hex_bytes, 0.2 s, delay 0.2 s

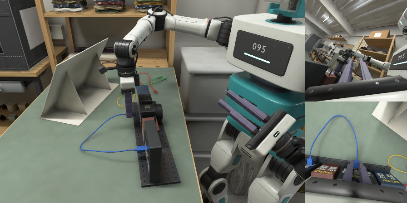R -91 476 724, 1 100 0, -15 0 99, 19. L 214 307 539, -70 -39 60, 70 -56 45, 26. Base. Camera 549, 0 51 86, 100 -1 0

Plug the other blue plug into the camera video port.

7D379883C800800800FFF800800800800800800CC2800800800
